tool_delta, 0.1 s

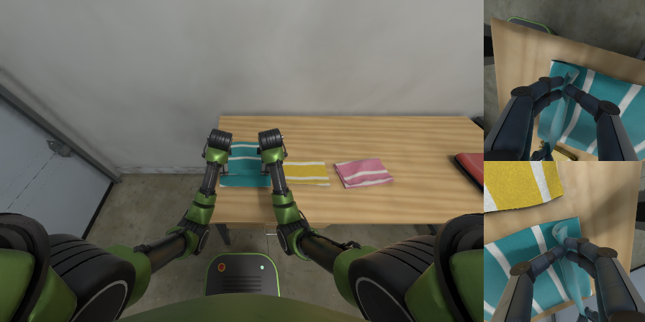R 112 661 410, 0 97 -24, -16 -24 -96, 0, tips 0 -7 142, 12 7 144, -12 8 144. L -87 660 407, 0 97 -24, -17 24 96, 0, tips 0 9 143, 12 -9 145, -12 -9 145. Base. Head 0 54. Camera 1534, 0 81 58, 100 0 0

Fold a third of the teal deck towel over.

R496475512493502500500t500516491i500488494m500487494 L496526512507501500499t500483491i500514494m500515493 B500500500 E499500
